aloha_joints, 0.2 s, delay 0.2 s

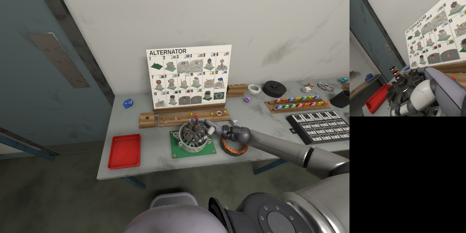R joints 72 84 72 113 12 -40 -48, 385 -125 122, -27 95 -17, 96 28 1, 81, tips 8 -4 104, 15 93 100, 1 93 104, -12 94 100. Torso joints 815. Base. Head -6 54. Camera 125 -10 617, 58 -6 -81, -10 -100 0
[1.263, 1.460, 1.252, 1.969, 0.217, -0.698, -0.843, 1.00, 0.008, -0.004, 0.104, 0.015, 0.093, 0.100, 0.001, 0.093, 0.104, -0.012, 0.094, 0.100, 0.815, 0.000, 0.000, 0.000, -0.098, 0.949]

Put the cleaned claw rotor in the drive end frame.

[1.241, 1.441, 1.242, 1.947, 0.244, -0.707, -0.895, 0.87, 0.019, 0.059, 0.088, 0.016, 0.057, 0.104, 0.003, 0.068, 0.105, -0.010, 0.082, 0.104, 0.815, 0.000, 0.000, 0.000, -0.097, 0.948]
